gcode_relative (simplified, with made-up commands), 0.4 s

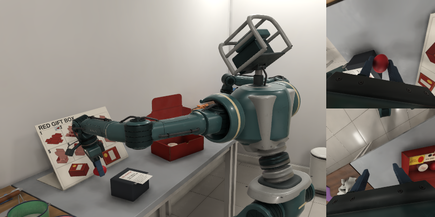R 393 -248 965, 14 0 -99, 0 100 0, 68. L 386 536 885, -6 -24 -97, 98 -20 -1, 39. Base. Camera -602 1022 1390, 75 -62 -23, -64 -76 -2

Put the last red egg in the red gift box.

T2 G91 G1 X24.5 Y-102.1 Z17.6 A-0.5 B-0.2 C18.3 S35.3
